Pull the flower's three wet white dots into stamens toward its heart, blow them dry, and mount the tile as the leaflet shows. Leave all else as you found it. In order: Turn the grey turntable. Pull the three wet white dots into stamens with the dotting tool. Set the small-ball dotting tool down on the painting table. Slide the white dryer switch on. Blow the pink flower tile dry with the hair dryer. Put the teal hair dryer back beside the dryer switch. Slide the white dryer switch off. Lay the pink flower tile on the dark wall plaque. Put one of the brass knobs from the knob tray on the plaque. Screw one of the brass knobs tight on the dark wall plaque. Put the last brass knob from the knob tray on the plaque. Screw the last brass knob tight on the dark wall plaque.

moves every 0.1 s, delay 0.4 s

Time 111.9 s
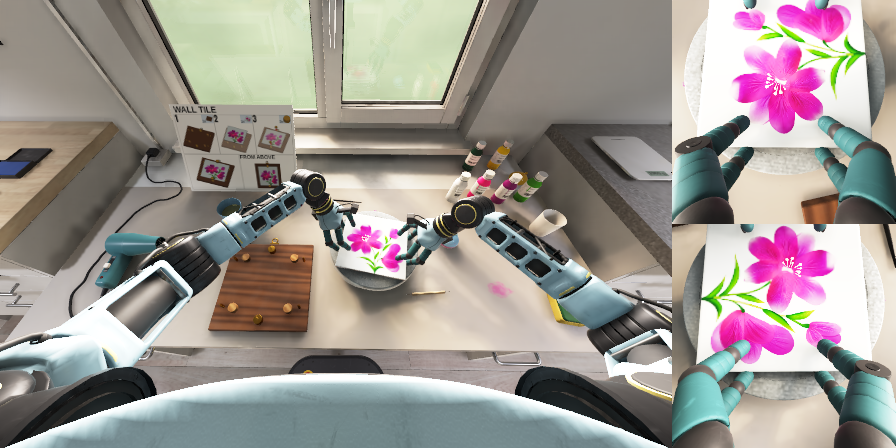C555 R552646332456590509521500598069t519457631i519542631m481543631r481457631e612588259 L507646341543590491479500402070t519543631i519457631m481458631r481544631e433591288 E500555

R489477500 L509476496
R489480500 L509479496
R489484500m500501501 L509484496m500498500
R490489500 L509489496
hold
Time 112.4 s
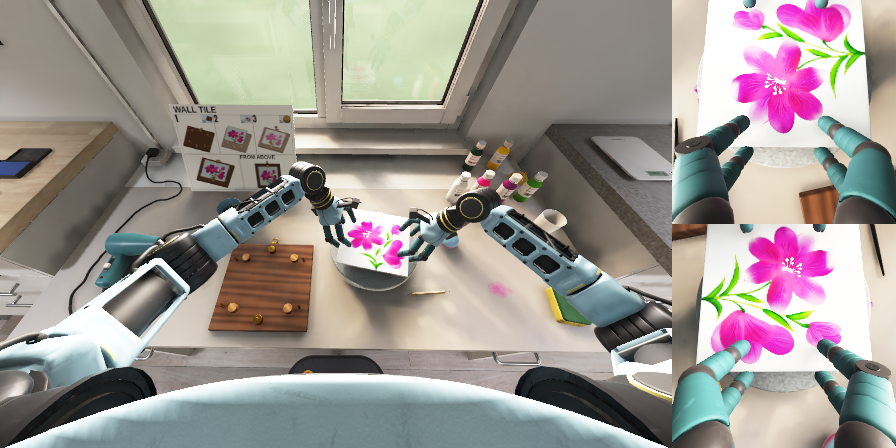C555 R552639332457590509521500598069t519457631i519542631m481543631r481457631e613586260 L507639341543590491479500402070t519543631i519457631m481457631r481543631e432590289 E500555

hold
hold
hold
Rr500498501 B500502500
B499509500
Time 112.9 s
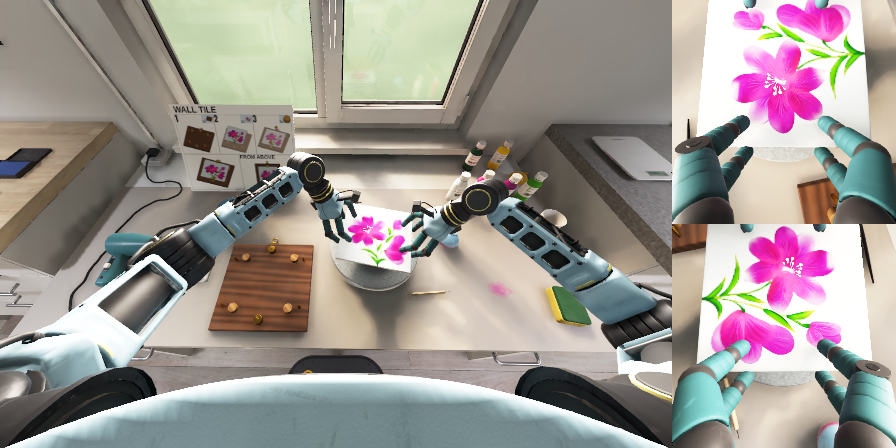C555 R552634332457590509521500598069t519457631i519542631m481543631r481458631e614585260 L507634341543590491479500402070t519543631i519457631m481457631r481543631e431588290 E500555

B498518500
R487498500m500500499 B497529500
Rr500497500 Lm500498500 B496538500
B495547499
L508499495 B495554499
Rm500500501 B494561499
